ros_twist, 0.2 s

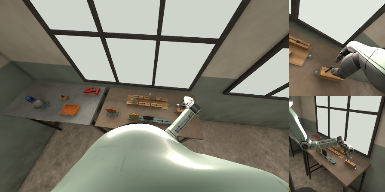R 462 -460 985, 6 -4 -100, 84 -54 8, 14, tips 20 33 149, 21 79 150, 8 52 90, -13 49 80. Base. Camera 100 -14 1795, 55 -11 -83, -19 -98 0

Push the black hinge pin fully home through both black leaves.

twist: {linear: {x: 0.001, y: 0.001, z: -0.078}, angular: {x: 0.00, y: 0.00, z: 0.00}}
gripper: {position: 0.013}
thumb: {thumb_x: 0.000, thumb_y: 0.000, thumb_z: 0.000}
index: {index_x: 0.000, index_y: 0.000, index_z: 0.000}
middle: {middle_x: 0.000, middle_y: 0.000, middle_z: 0.000}
ring: {ring_x: 0.000, ring_y: 0.000, ring_z: 0.000}
cmd_vel: {linear: {x: 0.000, y: 0.000}, angular: {z: 0.00}}
